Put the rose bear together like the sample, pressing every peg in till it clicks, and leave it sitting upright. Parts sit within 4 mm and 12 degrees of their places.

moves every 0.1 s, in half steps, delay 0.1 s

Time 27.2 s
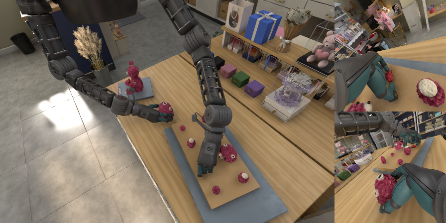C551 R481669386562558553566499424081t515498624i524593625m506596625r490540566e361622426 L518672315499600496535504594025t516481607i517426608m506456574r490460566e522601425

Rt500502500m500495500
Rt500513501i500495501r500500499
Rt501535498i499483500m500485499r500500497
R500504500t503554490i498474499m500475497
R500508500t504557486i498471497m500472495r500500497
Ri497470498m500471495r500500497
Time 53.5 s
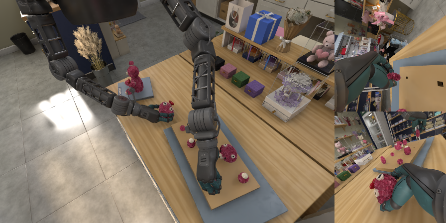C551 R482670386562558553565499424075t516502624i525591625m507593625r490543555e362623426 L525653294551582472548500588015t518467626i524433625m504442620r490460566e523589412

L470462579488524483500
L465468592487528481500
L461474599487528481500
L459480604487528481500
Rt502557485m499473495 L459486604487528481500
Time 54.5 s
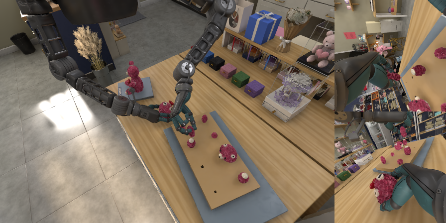C551 R482670386562558553566499424075t516502624i525591625m507593625r490543555e362623426 L507640344550551430583494555015t518467626i524433625m504442620r490460566e553584460

L462506606486528478500e521464565
L460506605486528478500
L461506603488528479500
L461510603488528479500
L464512602486528478500
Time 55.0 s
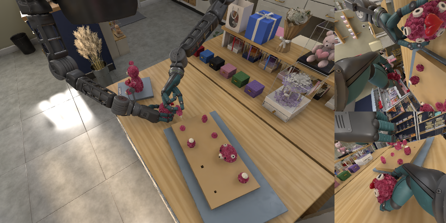C551 R482670386562558553566499424075t516502624i525591625m507593625r490543555e362622426 L497641367540535415592484537015t518467626i524433625m504442620r490460566e557577472

L465516600485530480500
L464516598485530480500
L465518594486528478500
L467522591484528477500
L468524584486528478500
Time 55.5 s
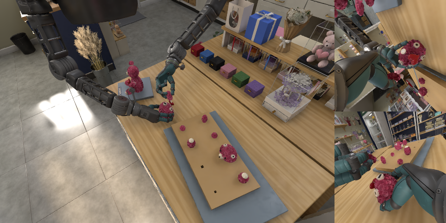C551 R482670386562558553566499424075t516502624i525591625m507593625r490543555e362622426 L488644392522518404594470516015t518467626i524433625m504442620r490460566e559569479

L469526578486530478500
L472530571486530478500
L475536559485530480500
L481544537485528480500
L486550516487526481500
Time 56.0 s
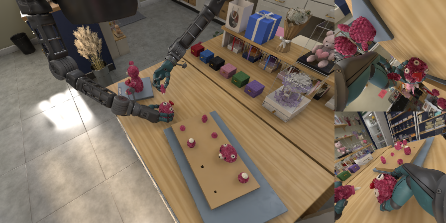C551 R482670386562558553565499424075t516502624i525591625m507593625r490543555e362622426 L480651410498503400589454497015t518467626i524433625m504442620r490460566e558569483

L495544496491520485500
L501532483495512491500
L503516484498506495500
hold
hold
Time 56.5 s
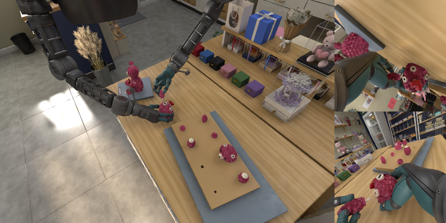C551 R482670386562558553565499424075t516502624i525591625m507593625r490543555e362622426 L478659409485498401583445489015t518467626i524433625m504442620r490460566e556575483

hold
L498494495503492497500
L497490492504484495500
L496494489504488495500
L499502488
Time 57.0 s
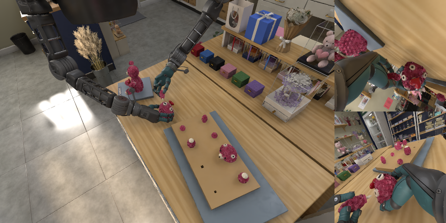C551 R482670386562558553565499424075t516502624i525591625m507593625r490543555e362622426 L478658408492501400582443493015t518467626i524432625m504442620r490460566e555576484

L502506486
L502506486
L502506486
L503506488
L502504492
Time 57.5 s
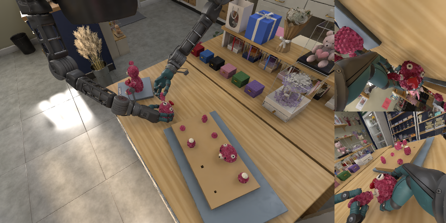C551 R482670386562558553565499424075t516502624i525591625m507593625r490543555e362622426 L479659404492501400582443493015t518467626i524432625m504442620r490460566e555578484

hold
hold
hold
R497506505 L502502496
R496506509 L502504492
R496506514 L502504490
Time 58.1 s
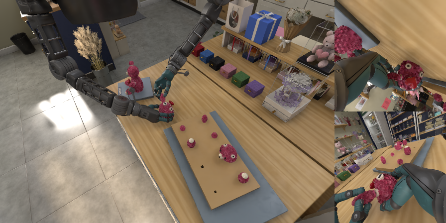C551 R482670386562558553565499424075t516502624i525592625m506594625r490543555e361622426 L479660403492501400582443493015t518467626i524432625m504442620r490460566e554578483

R494506517 L503504488
R495506520 L503506484
R496508522t501554486i497467497m500469495 L505506480
R495508524 L506508478
R496508527 L506508477
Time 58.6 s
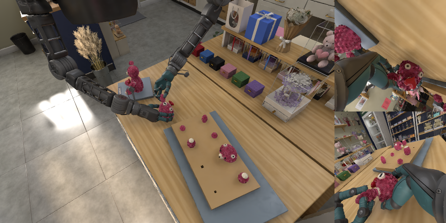C551 R481669387563558552564498424075t515506624i523596625m506598625r490543555e360623427 L479660402492501400582443493015t517467626i524433624m503442619r490460566e554579483

Rt505553485i498467498m500468496 Lm501509496
L506508477
hold
L506506477
R499508522 L506506478t504471489i498514496m501507498
R502508510 L504504486t501490497i499505499m501503499
R503508497 L500502496t500501500i500499500m500499500
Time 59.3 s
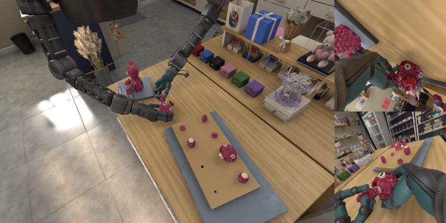C551 R481669388563558552565498424075t515509624i523598624m505600625r490543555e360623427 L479661402492501400582444493015t516467626i524433624m502442619r490460566e554579483

R504508495 L499502497t500503500i500497500m500497500
R504506495 L500500500t500504499i500495500m499495500
R501506498t502553485i498469499m500470496 Lt500520498i500482501m499478504
L501498503t499521497i500486501m502477505
L499496511t499514499i500493501m502485505
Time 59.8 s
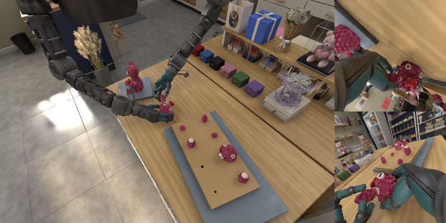C551 R482670386562558553566498425075t517505625i525595625m506597625r490543555e361623426 L479661402492501400582443493029t516475625i524426625m502435620r490460566e554579483

L496490522t499502500i500503500m504497502
L492484536i500504500
L492480542499498502500i500502500
L495472540497494512500t500498500
L496466533496488522500
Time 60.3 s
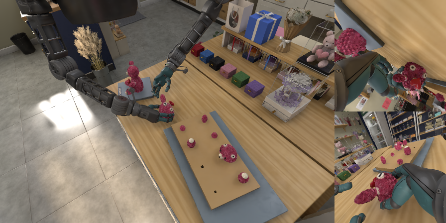C551 R482670386562558553566498424075t517505625i525595625m507597625r490543555e361622426 L478658408493501400582443494051t515487624i524421625m506421625r490460566e555576485

L499464517496484529500
L501468503496482533500
L506472487497482536500
L509474480498482534500
L513476471499482535500
